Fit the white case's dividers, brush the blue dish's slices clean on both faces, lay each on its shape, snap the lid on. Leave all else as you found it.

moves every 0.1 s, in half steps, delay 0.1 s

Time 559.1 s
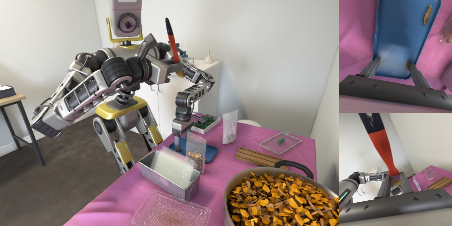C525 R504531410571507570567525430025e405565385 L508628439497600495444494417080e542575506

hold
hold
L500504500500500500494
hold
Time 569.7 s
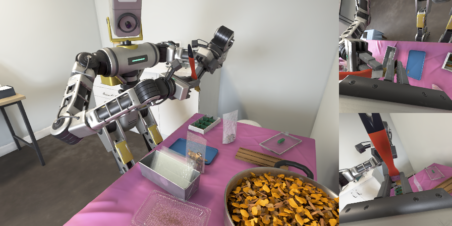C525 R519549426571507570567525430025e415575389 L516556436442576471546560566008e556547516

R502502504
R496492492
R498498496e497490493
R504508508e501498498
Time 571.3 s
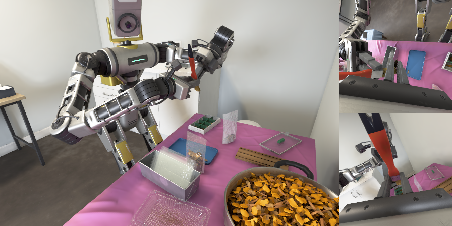C525 R519549426571507570567525430025e415574389 L516556436442576471546560566008e556547515

R501502503
R496490492
R499498497
R504510508
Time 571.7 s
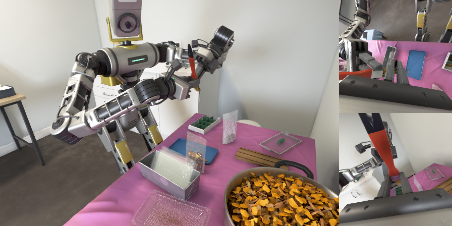C525 R520549426571507570567525430025e415574389 L517556436442576471546560565008e556547515

R501502503
R496490492
R499498497
R504510508
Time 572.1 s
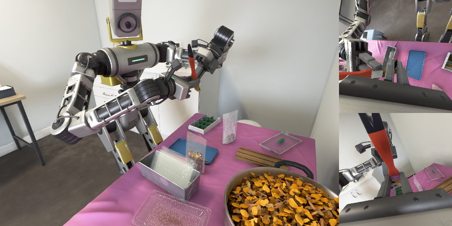C525 R520549426571507570567525430025e415575389 L517556436442576471546560566008e556547515

R501502503
R496490492
R499498497
R504510508
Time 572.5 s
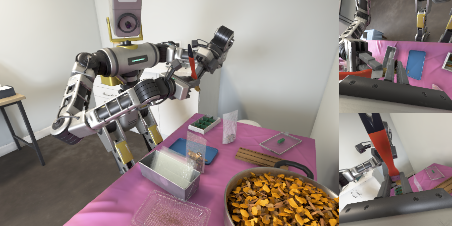C525 R520549426571507570567525430025e415575389 L517556436442576471546560566008e556547515

R501502503
R496490492
R499498497
R504510508
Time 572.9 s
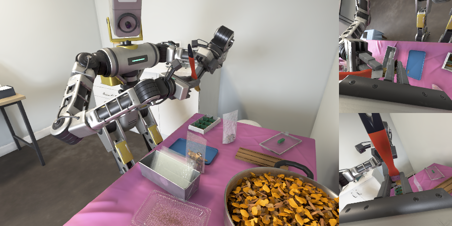C525 R520549426571507570567525430025e415575389 L517556436442576471546560566008e556547515

R501502503
R496490492e496488492
R499498497
R504510508
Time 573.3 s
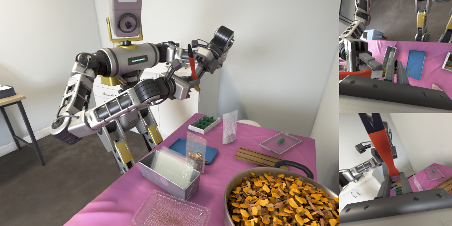C525 R520549426571507570567525430025e415574389 L517556436442576471546560566008e556547515

R501502503
R496490492
R499498497
R504510508
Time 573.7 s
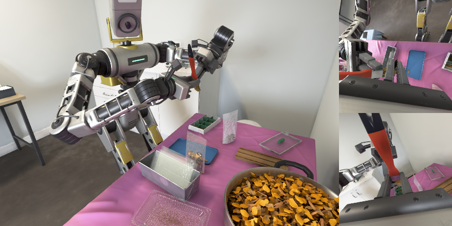C525 R520549426571507570567525430025e415574389 L517556436442576471546560566008e556547515

R501502503
R496490492
R499498497
R504510508
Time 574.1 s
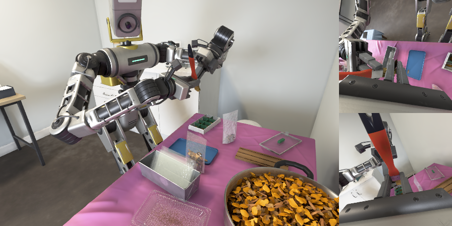C525 R520549426571507570567525430025e415574389 L517556436442576471546560565008e556547515

R501502503
R496490492
R498496496
R504510508
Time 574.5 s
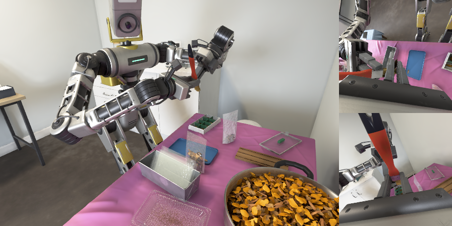C525 R519549426571507570567525430025e415574389 L517556436442576471546560565008e556547515

R502504504
R496490492
R498496496
R504510508
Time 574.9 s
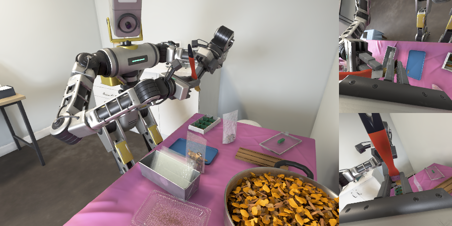C525 R519549426571507570567525430025e415574389 L517556436442576471546560566008e556547515

R502504504
R496490492
R498496496
R504510508
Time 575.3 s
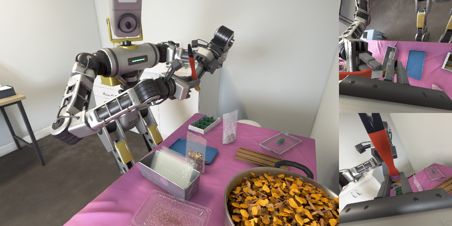C525 R519549426571507570567525430025e415574389 L517556436442576471546560566008e556547515

R502504504
R496490492
R496492492
R501504503
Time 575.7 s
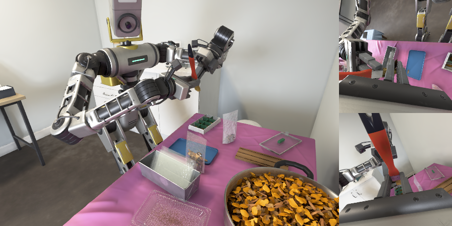C525 R519549425571507570567525430025e415574389 L517556436442576471546560566008e556547515

hold
hold
hold
R498496496
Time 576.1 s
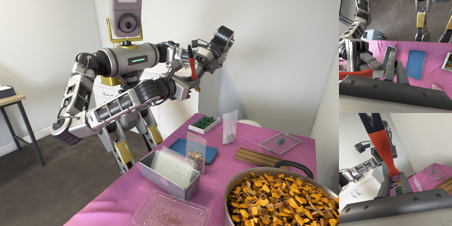C525 R520549426571507570567526430025e415575389 L517556436442576471546560566008e556547515

R499494494
R502502501
R505510511
R501504503
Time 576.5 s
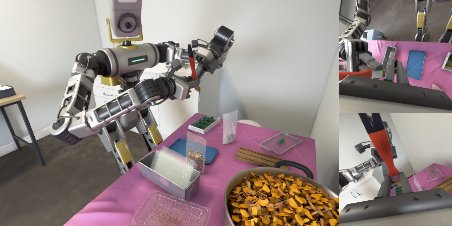C525 R520550426571507570567526430025e415575389 L517556436442576471546560566008e556547515

R496492492
R499498497
R504508508
R501502503e499494497
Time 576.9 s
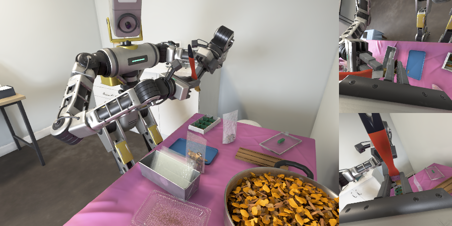C525 R520550426571507570567526430025e415575389 L517556436442576471546560566008e556547515

R496490492
R499498497
R504510508
R501502503
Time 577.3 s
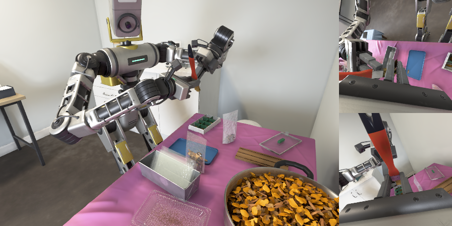C525 R520550426571507570567526430025e415575389 L517556436442576471546560566008e556547515

R496490492
R499498497
R504510508
R501502503
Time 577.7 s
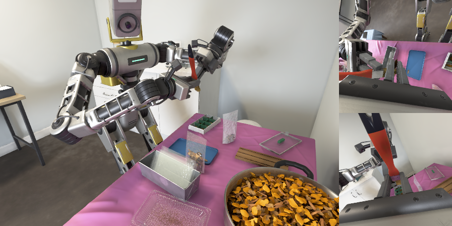C525 R520550427571507570567526430025e415575389 L517556436442576471546560566008e556547515

R496490492
R499496497
R504510508
R501504503
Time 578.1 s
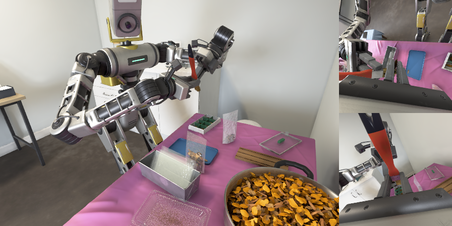C525 R520550427571507570567526430025e415575389 L517556436442576471546560566008e556547515

R496488492
R507478497
R519476508
R507468486
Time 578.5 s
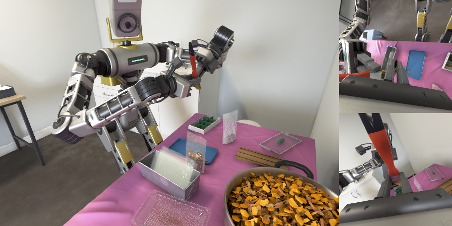C525 R522546427571507571567526430025e417573388 L517556436442576471546560566008e556547515

R487460458
R484472466
R495490489
hold
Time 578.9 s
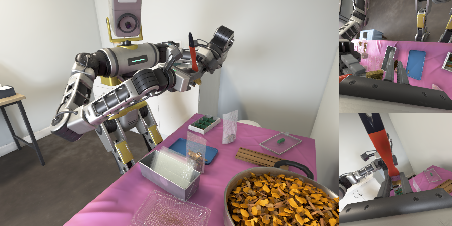C525 R520540421571507570567526430025e417570387 L517556436442576471546560565008e556547515

R500500500
hold
hold
hold
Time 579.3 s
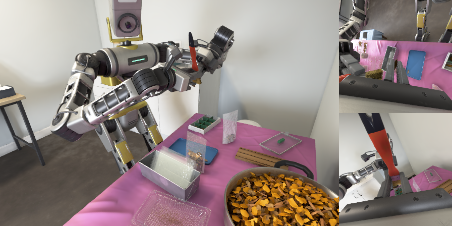C525 R520540421571507570567525430025e417570387 L517556436442576471546560566008e556547515

hold
hold
hold
R495506497508502491500 L501500498492496509500
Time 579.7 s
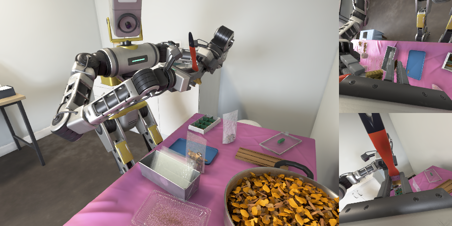C525 R520540421571507570567526430025e417570387 L517556436442576471546560566008e556547515

R490510493517506482500e476538518 L499500497483492518500
R490510493519508479500 L500500500481492521500
R488510492519508479500 L500498500480494520500
R488512492520508480500 L500500500480494520500
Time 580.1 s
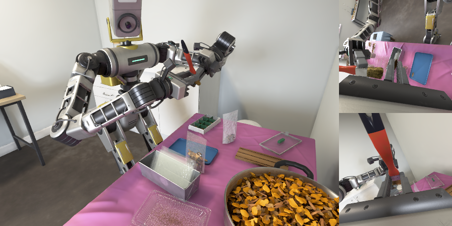C525 R517543419574488566567525430025e412580392 L517555435434562458533574558008e556555522

R488510492520508480500 L500500500481492521500
R488508492520506480500 L500498500481492521500
R490512493519506479500 L500498500481494518500
R496530507512504486500 L500500500488496511500e496518521
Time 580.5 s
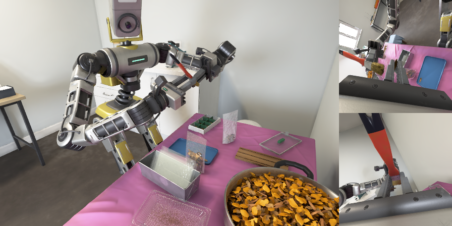C525 R515545417574466559567525430025e410592402 L517555435428544447517586548008e555563529

R500544522505502496500
R506532528
R510514525
R515500522
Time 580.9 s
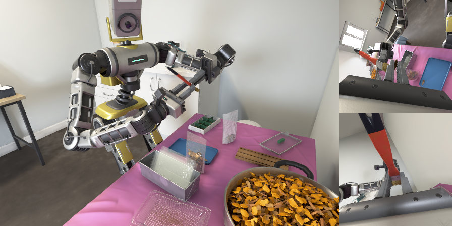C525 R516552422573464557567525430025e410597408 L517555435428542445516587547008e555564530

R515494517e510494492
R513498513e507496493
R506504509e504500501
R501494498
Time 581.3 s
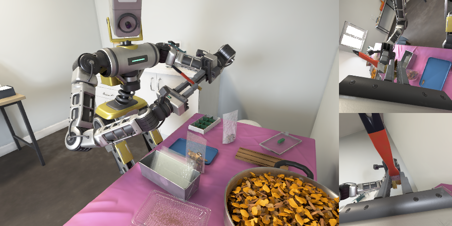C525 R518551426573464558567525430025e412597407 L517555435428542445516587547008e555564530

R497484491
R499496497
R503512507
R501504503
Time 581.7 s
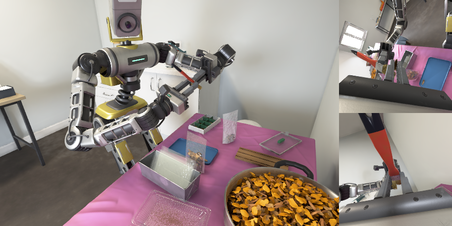C525 R518551425573464558567525430025e412596407 L517555435428542445516587547008e555564530

R497488493
R499496497
R503512507
R501504503
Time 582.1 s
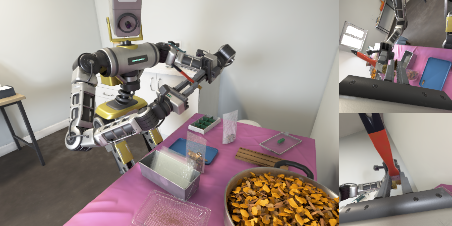C525 R518551425573464558567525430025e412597408 L517555435428542445516587547008e555564530

R497488493
R499496497
R503512507
R501504503
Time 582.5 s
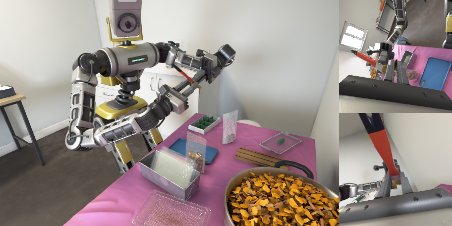C525 R518551425573464558567525430025e412597408 L517555435428542445516587547008e555564530

R497486493
R499496497
R504512508
R501504503
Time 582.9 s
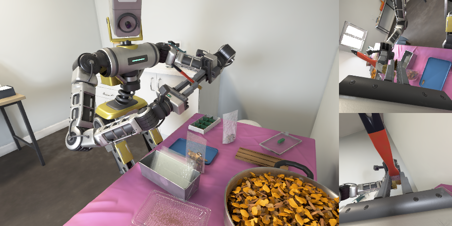C525 R518551425573464558567525430025e412597408 L517555435428542445516587547008e555564530

R497488493
R499496497
R503512507
R501504503
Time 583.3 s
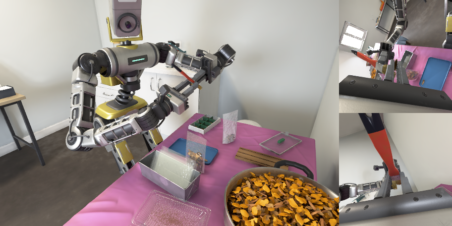C525 R518551425573464558567525430025e412597408 L517555435428542445516587547008e555564530

R497486493e497490486
R499496497
R503512507
R501504503
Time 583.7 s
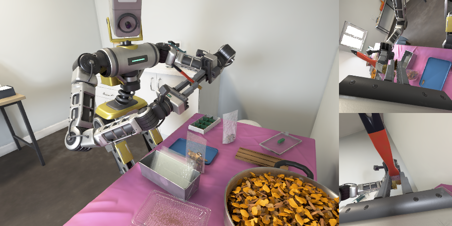C525 R518551425573464558567525430025e412596407 L517555435428542445516587547008e555564530

R497488493
R499496497
R503512507
R502504501
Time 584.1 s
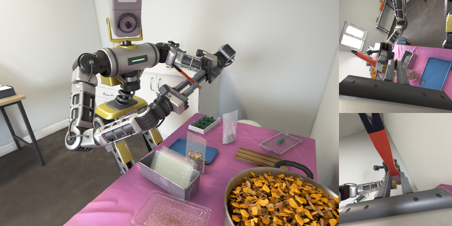C525 R518551425573464558567525430025e412597407 L517555435428542445516587547008e555564530

R497488493
R499496497
R503512507
R501504503
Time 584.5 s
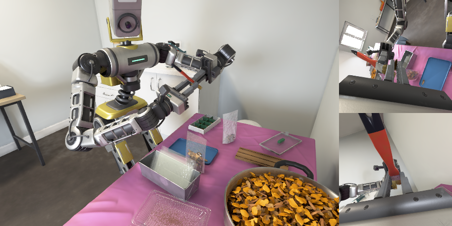C525 R518551425573464558567525430025e412597408 L517555435428542445516587547008e555564530

R497488493
R499496497
R503512507
R501504503
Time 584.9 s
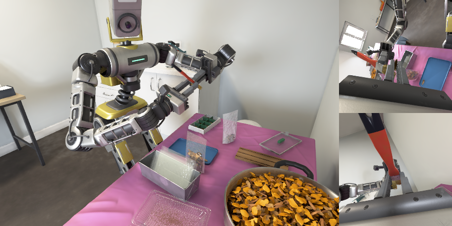C525 R518551425573464558567525430025e412597408 L517555435428542445516587547008e555564530

R497486493
R499496497
R504512508
R501504503
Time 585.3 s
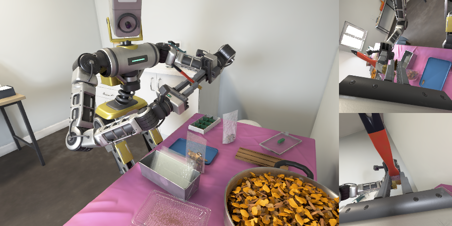C525 R518551425573464558567525430025e412597408 L517555435428542445516587547008e555564530

R497488493e496490488
R498496499
R503512507
R502504501
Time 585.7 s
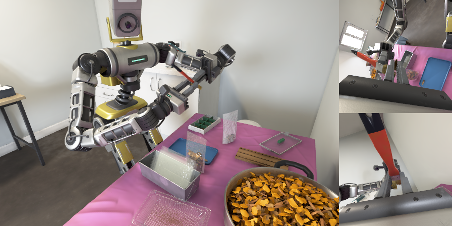C525 R518551425573464558567525430025e412596407 L517555435428542445516587547008e555564530

R497488493
R498496499
R503512507
R502504501
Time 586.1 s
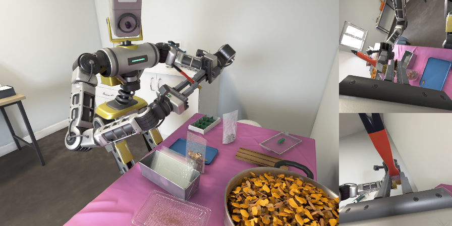C525 R518551425573464558567525430025e412597407 L517555435428542445516587547008e555564530

R497488493
R498496499
R503512507
R502502501
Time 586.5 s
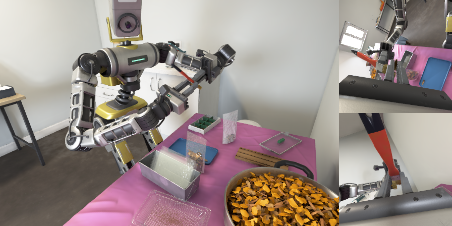C525 R518551425573464558567525430025e412597408 L517555435428542445516587547008e555564530

R497488491
R485498486
R479512484
R483488472
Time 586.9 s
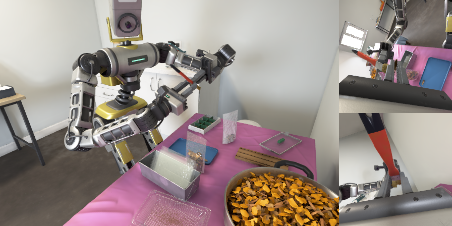C525 R516551423573464558567525430025e410597407 L517555435428542445516587547008e555564530

R492458461e501474469
R496466473
R499488490
hold
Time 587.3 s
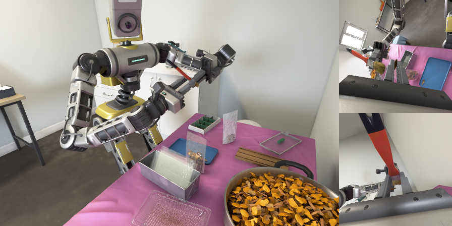C525 R514545417573464558567525430025e410593403 L517555435428542445516587547008e555564530

hold
hold
hold
hold
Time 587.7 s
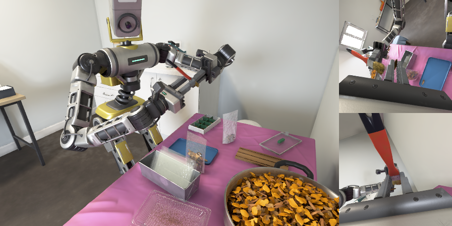C525 R514545417573464557567525430025e410593403 L517555435428542445516587547008e555564530

hold
hold
R501524513
R502544525
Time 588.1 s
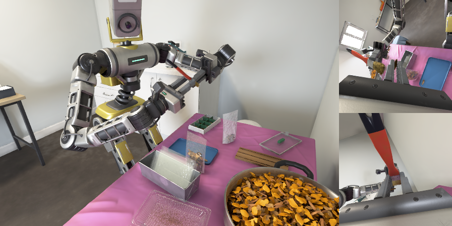C525 R515547418573464558567525430025e410594404 L517555435428542445516587547008e555564530

R506534528
R510512525
R515500522
R516494515
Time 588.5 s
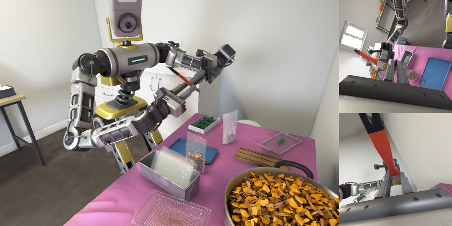C525 R517551424573464557567525430025e410597408 L517555435428542445516587547008e555564530

R513498513
R506504509
R501494498
R497484491
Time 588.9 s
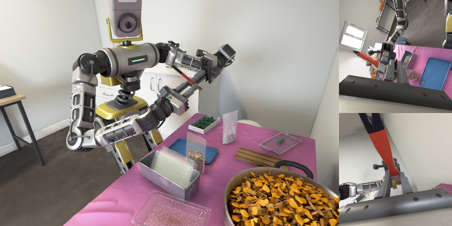C525 R518551425573464558567525430025e412597408 L517555435428542445516587547008e555564530

R499496497
R503512507
R501504503
R497488493e496488488
